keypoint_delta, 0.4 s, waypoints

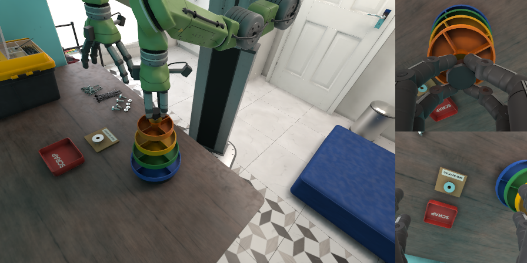R -229 347 595, 0 100 0, 92 0 -40, 126, tips 18 -74 147, 18 74 147, -18 74 147, -18 -74 147. L -71 379 454, 0 100 0, 25 0 -97, 7, tips 20 10 145, 18 -13 145, -18 -10 145, -18 10 145. Base. Camera 632, 9 69 71, 99 -12 0

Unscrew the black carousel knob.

R501500500i500500500m500500500r500500500 L499499500513500519489500484t499483491i500526486m500526485r500474485 B500500500
